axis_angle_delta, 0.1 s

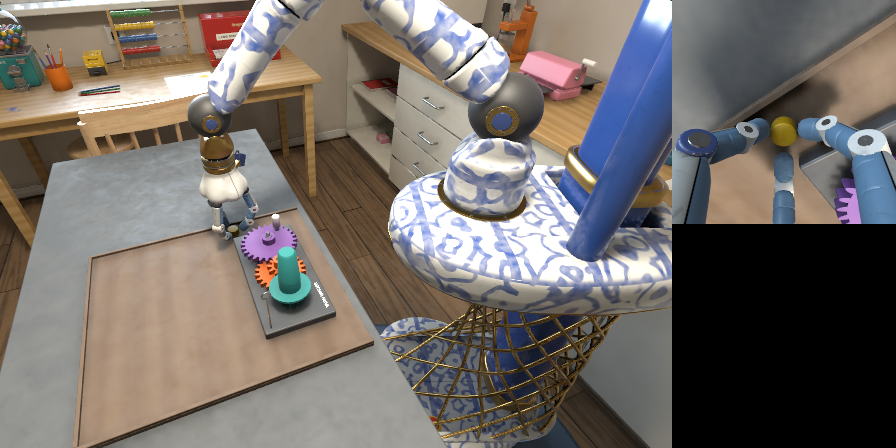R 554 -45 29, 1 -1 -100, -75 66 -1, 29, tips 0 -22 147, 20 11 146, -20 11 146. Base. Camera 335 614 570, -1 -78 -63, -100 0 0

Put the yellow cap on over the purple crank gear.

position: 0.0 0.0 -0.5; rotation: -0.13 -0.80 -0.58 0.1; gripper: 2.1; thumb: 0.0 0.4 0.0; index: -0.3 -0.2 0.0; middle: 0.4 -0.2 0.0
base: 0.0 0.0 0.0
